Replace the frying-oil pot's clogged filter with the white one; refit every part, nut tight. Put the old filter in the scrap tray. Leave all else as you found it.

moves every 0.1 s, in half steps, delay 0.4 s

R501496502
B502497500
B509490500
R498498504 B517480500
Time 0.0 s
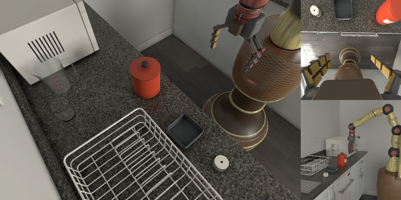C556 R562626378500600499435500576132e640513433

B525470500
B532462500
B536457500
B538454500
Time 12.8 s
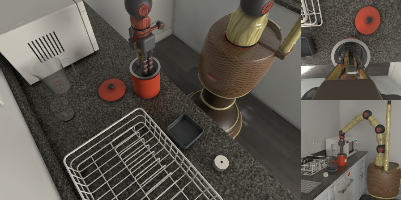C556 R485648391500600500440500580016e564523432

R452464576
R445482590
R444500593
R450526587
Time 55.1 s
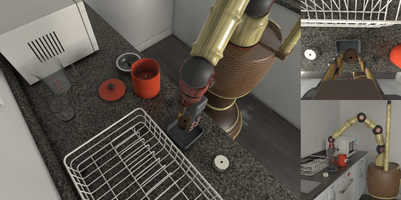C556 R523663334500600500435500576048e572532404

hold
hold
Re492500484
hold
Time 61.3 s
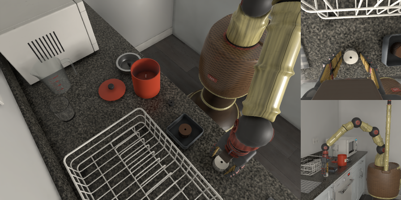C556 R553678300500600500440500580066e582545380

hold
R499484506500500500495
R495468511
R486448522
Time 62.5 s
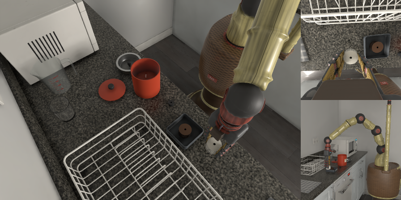C556 R544660313500600499440501580048e581535393

R438458587
R437462588
R436466587
R437470588
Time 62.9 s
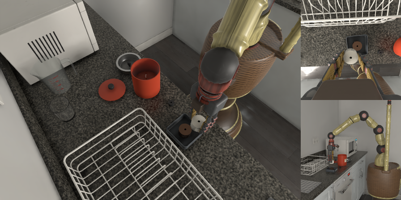C556 R531650330500600499440501580048e579527406

R437470588
R435472590
R435476590
R436480591
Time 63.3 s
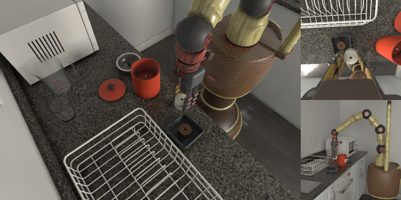C556 R517643348500600499440501580048e577523418

R434484592
R435490590
R437496586
R447506572
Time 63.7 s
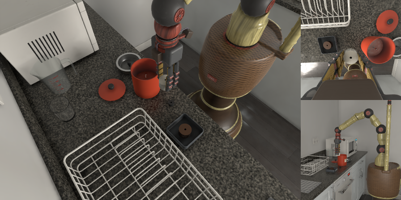C556 R504638367500600499440501580048e576520426

R460516556
R476520533
R491518516
R501510504500500500500
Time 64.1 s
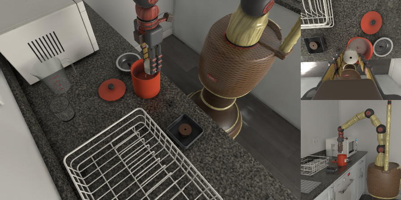C556 R490636385500600499440501580048e572520432

hold
R501496502
R501496502
hold
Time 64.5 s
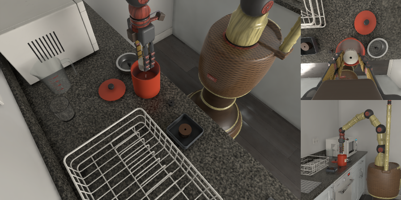C556 R485641391500600500440500580048e568521434

hold
R503498501
R504498499
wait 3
R501508502
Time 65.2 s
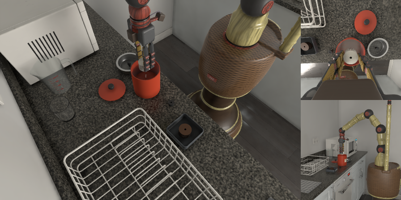C556 R485641391500600500440500580048e568521433

R499522503
R501538502
R501544502
R501538502
R501528502
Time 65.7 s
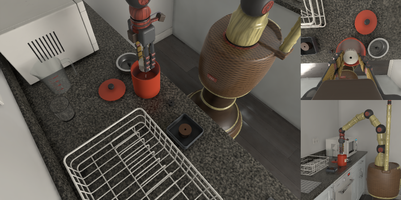C556 R486642391500600500440500580048e567522433

R503518501
R504512502
R501508502
R501508502
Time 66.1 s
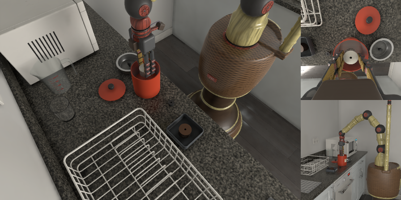C556 R485651391500600500440500580048e564524431

R501504502
hold
hold
hold
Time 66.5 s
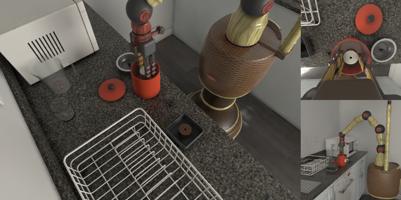C556 R485655391500600500440500580048e562525431

hold
R503508501
R503520501
R501532502
R501536502
R501528502
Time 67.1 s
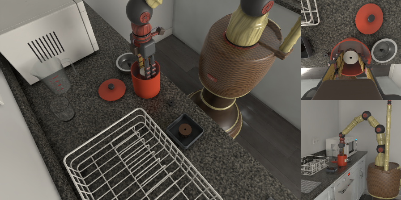C556 R485656391500600500440500580048e562526430

R501516502500500500513
hold
R504500502
R503498501
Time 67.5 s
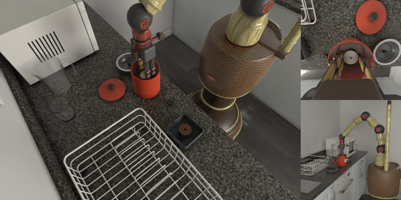C556 R485662391500600500440500580048e559528429

hold
hold
hold
hold
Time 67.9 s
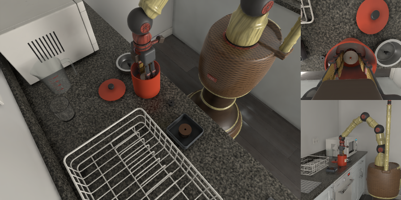C556 R485665391500600500440500580048e558529428

hold
hold
R501484502
R501470502500500500479
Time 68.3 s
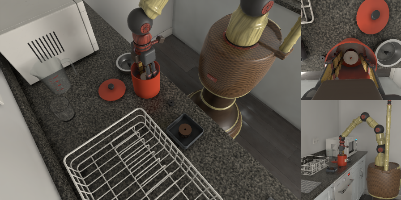C556 R485665391500600500440500580061e558529428

R501444502
R501422502
R501414502
R503420501
R507434496
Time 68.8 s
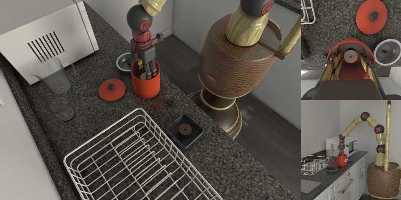C556 R485661391500600500440500580061e559528429

R515448487
R536464468
R559476451
R574492438
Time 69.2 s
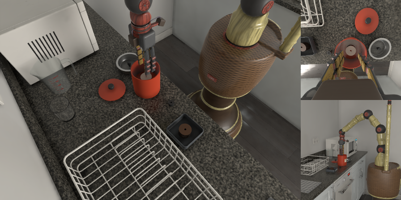C556 R486644391500600500440500580048e566523432

R579508435
R576530437500500500500
R566546444
R550566459
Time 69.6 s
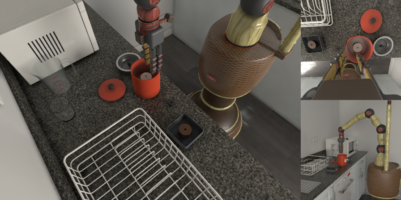C556 R494638383500600500440500580040e572520433

R532580476e473518460
R516590492
R504590499
R501580504
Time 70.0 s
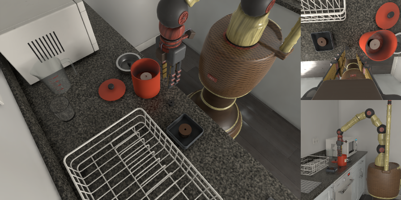C556 R510645370499600501440499580040e577520428

R501564504
R501542504
R502526503
hold
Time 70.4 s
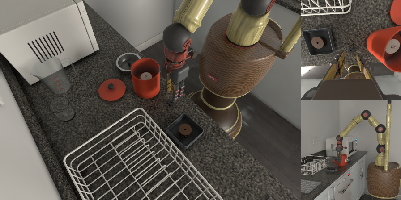C556 R513664367500600501440499580040e571525421

R499500503
hold
hold
hold
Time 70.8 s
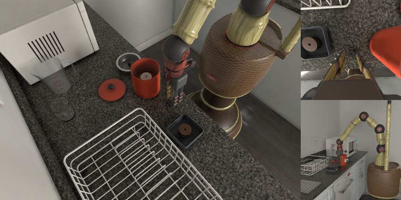C556 R513673367500600500440500580040e567529417

hold
R499496503
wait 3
R501504504
R501512504
R499520503
R499524503
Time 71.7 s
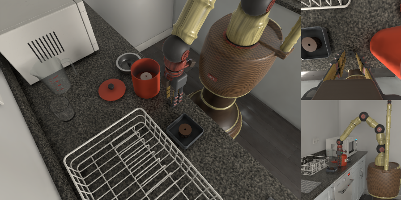C556 R512673367500600500440500580040e567529417

R501520504
R501510504498500501477
R501504502
R502502503
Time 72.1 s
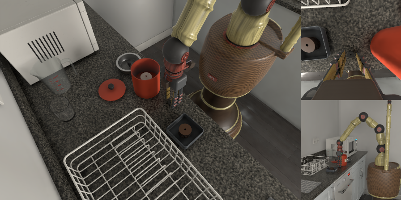C556 R512676367500600500440500580040e565530416

hold
R499498503
hold
hold
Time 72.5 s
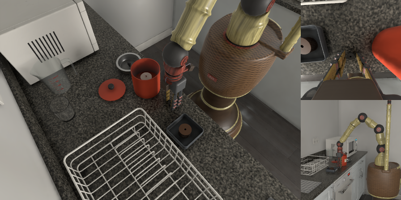C556 R512680367500600500440500580040e564532414

hold
hold
R499488503
R499478503
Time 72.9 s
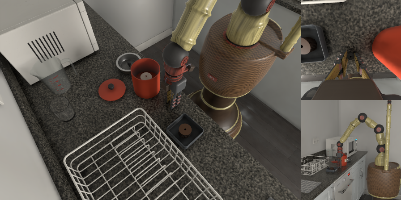C556 R512680367500600500440500580025e564532414

R501460502
R502444503502498499500
R499426503502494499500
R496416505500486500500
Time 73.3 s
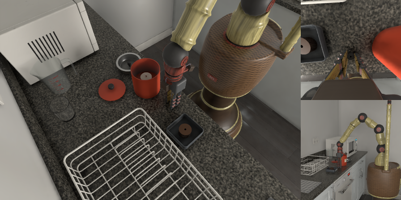C556 R512679367500600500440500580024e564532415

R491410508499464498500
R488414515501436497500
R479420519502414499500
R470428527500400500500
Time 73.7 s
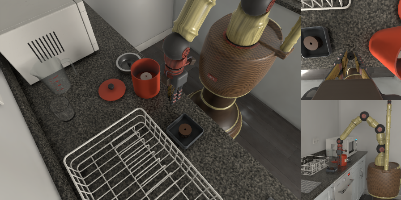C556 R512669367500600500438500579024e569527419

R461440536500394500500
R453450544500392500500
R445466551502392499500
R439482556500392500500
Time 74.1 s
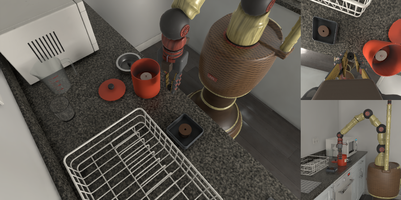C556 R510651370500600500411500546024e575521426

R440498555500392500500
R447506550500392500500
R459510540501396502500
R470510530499404503500
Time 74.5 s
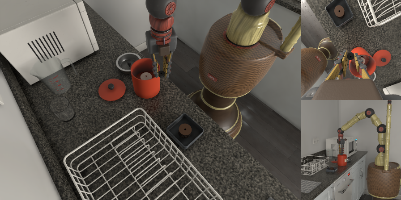C556 R500640378500600500405500470024e574519431

R482508519501428502500
R490504514500454500500
R497500507500478500500
hold
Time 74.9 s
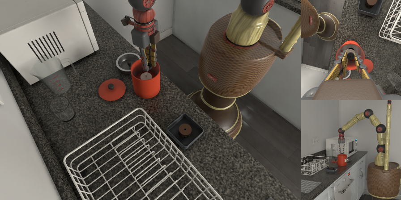C556 R488642388501600500454500411024e568521432

hold
hold
hold
hold
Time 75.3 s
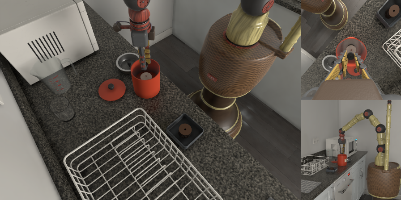C556 R485643391500600500490500400024e566521433

hold
R503496501
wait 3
R502510499
R502526499
R503542501
R501548502
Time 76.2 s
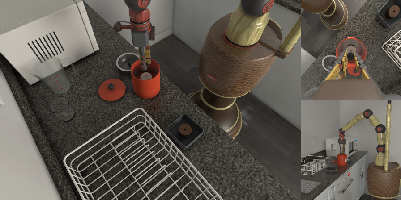C556 R485643391500600500490500400024e566521433

R502542503
R501526502
R503514501
R503512501
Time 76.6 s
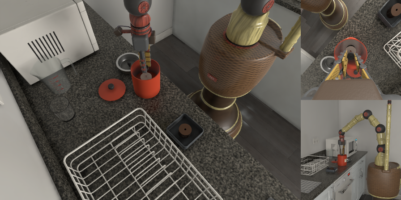C556 R485648391500600500490500400024e564523431

R503512501
R501512502
hold
hold
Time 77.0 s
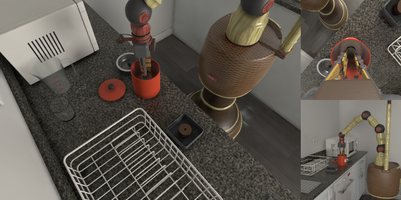C556 R485656391500600500490500401024e561525430

R501500502500526500500
R501500502500556500500
R501500502499582503500
R501500502501598502500
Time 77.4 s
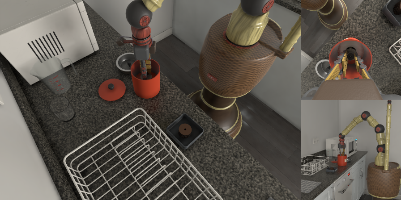C556 R485658391500600500490500400024e560526429

R501500502501606502500
R501500502500608500500
R501500502500608500500
R501500502501608502500
